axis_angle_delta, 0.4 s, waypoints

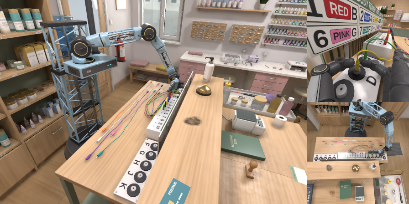R 723 379 59, 68 -72 -14, -73 -68 1, 15, tips 0 -21 157, 30 109 170, 0 18 159, -30 104 171. Camera 1168 -727 682, -46 72 -52, 83 56 4

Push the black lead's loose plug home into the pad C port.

position: -6.1 4.0 4.6; rotation: 0.71 0.58 -0.40 9.4; gripper: 1.6; thumb: 0.0 0.0 0.0; index: 0.0 1.2 -0.9; middle: 0.0 0.1 0.1; ring: 0.0 2.0 -1.4
